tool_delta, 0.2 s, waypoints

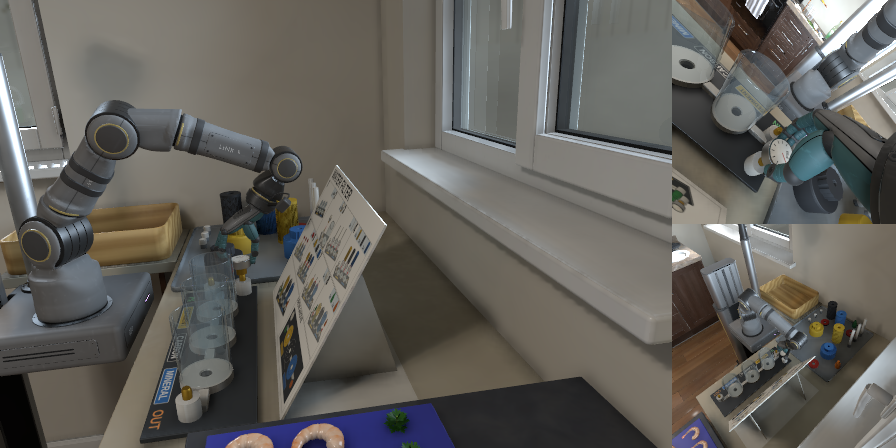R -216 362 961, 0 100 -1, -99 0 -14, 34, tips 12 16 104, 18 63 105, 3 64 105. Base. Camera 449, -2 29 96, 100 5 0

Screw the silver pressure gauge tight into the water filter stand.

R500500513500500499486t502522494i499485496m500493498 B500500500
